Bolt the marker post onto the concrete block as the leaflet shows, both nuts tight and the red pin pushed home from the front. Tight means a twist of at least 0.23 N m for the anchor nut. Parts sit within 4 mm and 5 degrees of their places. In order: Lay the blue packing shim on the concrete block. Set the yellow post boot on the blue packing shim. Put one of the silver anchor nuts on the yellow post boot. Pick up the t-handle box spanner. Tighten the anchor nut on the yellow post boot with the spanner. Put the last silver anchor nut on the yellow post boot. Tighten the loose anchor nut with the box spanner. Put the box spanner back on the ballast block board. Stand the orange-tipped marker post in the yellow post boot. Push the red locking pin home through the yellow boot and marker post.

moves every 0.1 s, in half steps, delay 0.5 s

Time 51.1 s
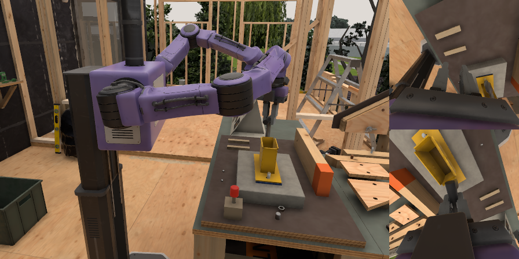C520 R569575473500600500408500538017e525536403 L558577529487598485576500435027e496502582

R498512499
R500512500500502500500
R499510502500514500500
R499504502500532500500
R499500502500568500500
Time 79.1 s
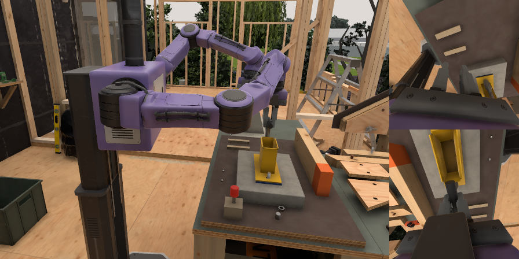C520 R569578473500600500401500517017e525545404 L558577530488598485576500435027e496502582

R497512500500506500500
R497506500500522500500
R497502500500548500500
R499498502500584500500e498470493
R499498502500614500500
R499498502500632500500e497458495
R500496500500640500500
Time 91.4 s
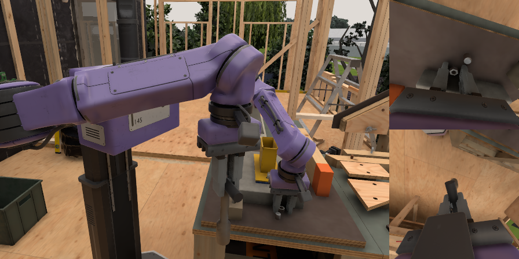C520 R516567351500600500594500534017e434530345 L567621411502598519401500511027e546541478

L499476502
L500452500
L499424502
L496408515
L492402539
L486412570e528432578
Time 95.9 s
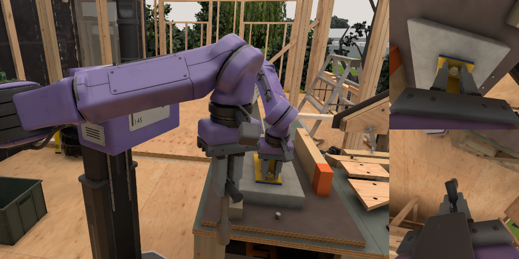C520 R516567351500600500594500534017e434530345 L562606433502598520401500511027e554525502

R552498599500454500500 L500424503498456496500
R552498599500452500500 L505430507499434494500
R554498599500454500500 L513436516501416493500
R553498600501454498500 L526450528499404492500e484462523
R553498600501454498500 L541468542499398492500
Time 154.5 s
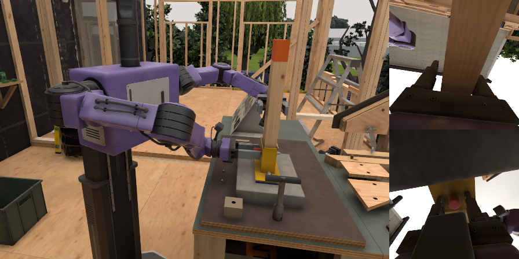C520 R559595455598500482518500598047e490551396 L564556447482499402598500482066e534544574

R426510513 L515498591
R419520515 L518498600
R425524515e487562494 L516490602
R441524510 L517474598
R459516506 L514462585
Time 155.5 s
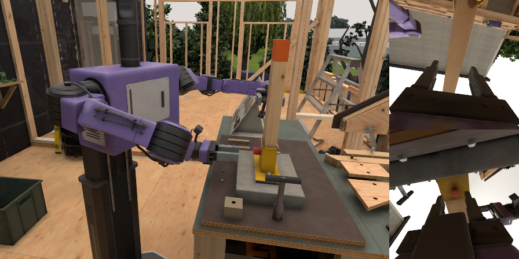C520 R540599459598500482518500598047e487563393 L569553474483499402598500483066e516560583

hold
R500500500
hold
R501502498
hold
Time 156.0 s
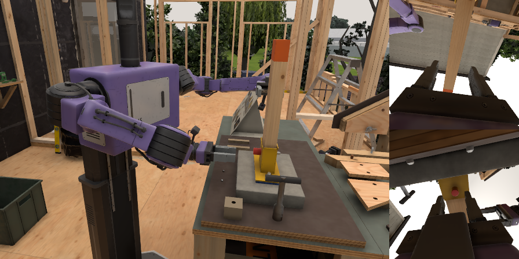C520 R539600459598500482518500598047e487564393 L570549479482499402598500482066e514562584

hold
R500500500
hold
hold
hold
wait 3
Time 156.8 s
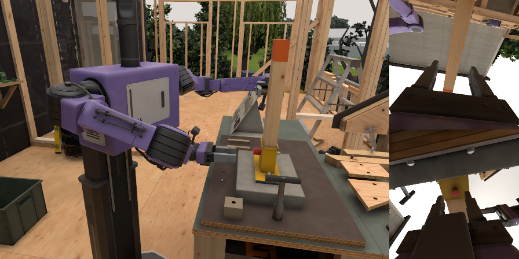C520 R539600459598500482518500598047e487564393 L570549479482499402598500482066e514562584

hold
hold
hold
hold
hold
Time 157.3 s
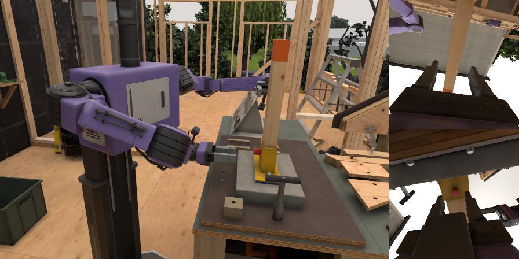C520 R539600459598500482518500598047e487564393 L570549479482499402598500482066e514562584

done
